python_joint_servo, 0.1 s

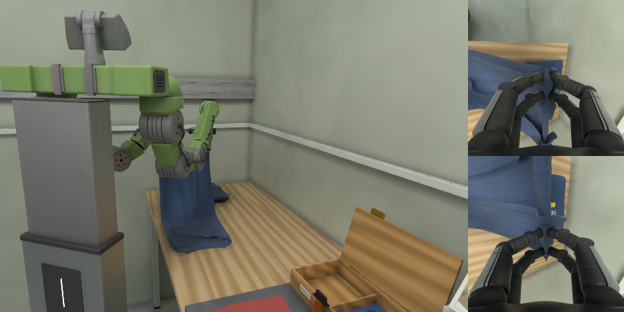R joints -3 30 41 63 146 136 104, 685 -94 316, 40 30 -86, 69 52 50, 1, tips 19 -9 145, 18 8 144, -18 9 145, -18 -8 144. L joints -29 6 71 57 79 160 -23, 564 65 316, 40 30 -87, 69 52 50, 1, tips 18 11 145, 18 -7 143, -18 -7 144, -18 10 145. Torso joints 733. Base. Camera -827 -699 650, 94 27 -22, 28 -96 2
right.servo_j([-0.055, 0.525, 0.711, 1.091, 2.550, 2.369, 1.822])
right.gripper.move(0.001)
right.move_thumb(0.019, -0.009, 0.145)
right.move_index(0.018, 0.008, 0.144)
right.move_middle(-0.018, 0.009, 0.145)
right.move_ring(-0.018, -0.008, 0.144)
left.servo_j([-0.500, 0.104, 1.235, 1.003, 1.373, 2.790, -0.408])
left.gripper.move(0.001)
left.move_thumb(0.018, 0.011, 0.145)
left.move_index(0.018, -0.007, 0.143)
left.move_middle(-0.018, -0.007, 0.144)
left.move_ring(-0.018, 0.010, 0.145)
torso.move(0.733)
base.move(0.000, 0.000, 0.000)

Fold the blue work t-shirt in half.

right.servo_j([-0.050, 0.506, 0.726, 1.103, 2.543, 2.384, 1.810])
right.gripper.move(0.000)
right.move_thumb(0.019, 0.011, 0.133)
right.move_index(0.018, -0.021, 0.126)
right.move_middle(-0.018, -0.022, 0.125)
right.move_ring(-0.018, 0.021, 0.126)
left.servo_j([-0.511, 0.089, 1.251, 1.002, 1.361, 2.798, -0.408])
left.gripper.move(0.000)
left.move_thumb(0.018, -0.011, 0.133)
left.move_index(0.018, 0.021, 0.127)
left.move_middle(-0.018, 0.022, 0.126)
left.move_ring(-0.018, -0.022, 0.125)
